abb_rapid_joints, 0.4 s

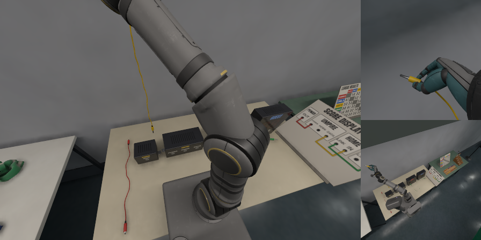R joints -6 2 29 57 119 -35 -57, 513 208 799, 77 64 -2, 61 -73 31, 3, tips 14 29 104, 13 50 105, 6 38 53. Torso joints 589. Base. Head -14 49. Camera 19 140 758, 63 -16 -76, -24 -97 0
MoveAbsJ [-6.1,1.9,28.9,57.5,119.0,-35.0,-56.5], vmax, fine, tool0;
g_MoveTo 2.9;
Set_thumb [13.7,28.5,103.7];
Set_index [13.2,50.3,104.7];
Set_middle [5.5,37.7,52.7];
Set_torso [588.9];
Set_base [0.0,0.0,0.0];
Set_head [-14.0,49.1];

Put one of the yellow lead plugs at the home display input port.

MoveAbsJ [-6.0,1.8,28.9,57.5,119.3,-35.0,-56.7], vmax, fine, tool0;
g_MoveTo 0.0;
Set_thumb [14.3,35.1,101.7];
Set_index [14.2,43.6,102.5];
Set_base [-81.1,1.4,-0.2];
Set_head [-13.9,49.1];
